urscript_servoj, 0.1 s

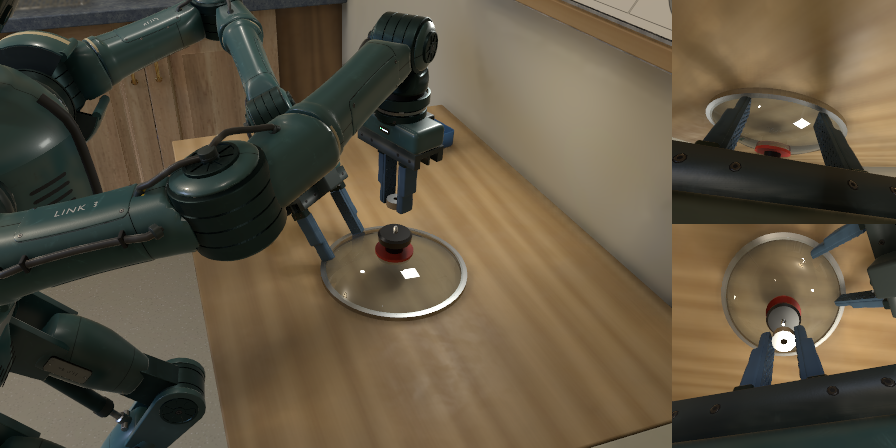R joints 104 8 -88 59 -81 100 -157, 548 -32 124, 1 0 -100, -49 87 0, 24. L joints 106 32 -109 114 -107 51 -130, 480 24 23, 42 -36 -83, 65 76 0, 70. Torso joints 244. Base. Camera 394 -703 551, 9 82 -56, 99 -11 -1
servoj([1.8098, 0.1408, -1.5290, 1.0303, -1.4088, 1.7491, -2.7456]) # right
rq_move(200) # right
servoj([1.8565, 0.5633, -1.9061, 1.9862, -1.8724, 0.8821, -2.2653]) # left
rq_move(92) # left
set_torso([0.244])
set_base([0.000, 0.000, 0.0000])

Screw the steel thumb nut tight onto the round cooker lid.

servoj([1.8035, 0.1389, -1.5313, 1.0281, -1.4117, 1.7438, -2.7467]) # right
rq_move(223) # right
servoj([1.8515, 0.5547, -1.9122, 1.9786, -1.8799, 0.8854, -2.2617]) # left
set_base([0.000, 0.000, 0.0001])
